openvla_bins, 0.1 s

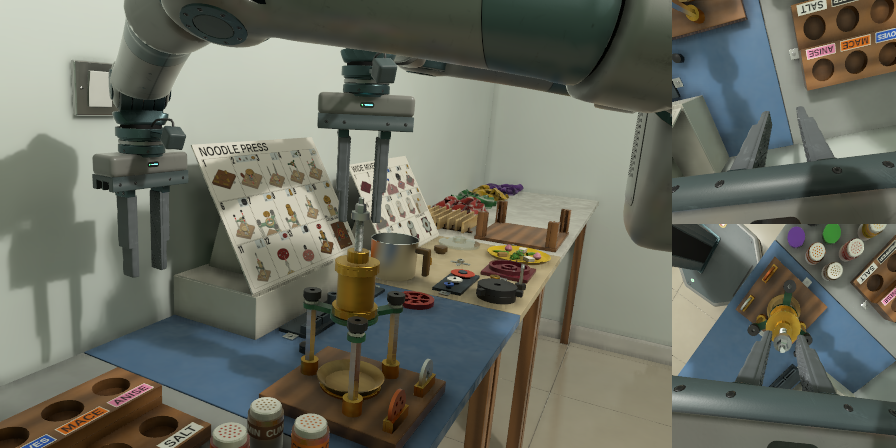R 33 -16 793, -5 97 22, -100 -3 -6, 36. L -284 60 825, -5 97 22, -56 16 -81, 38. Base. Camera 449, 5 -97 -22

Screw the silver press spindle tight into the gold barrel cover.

128 128 128 130 95 121 71 128 128 128 128 128 128 75 128 128 128
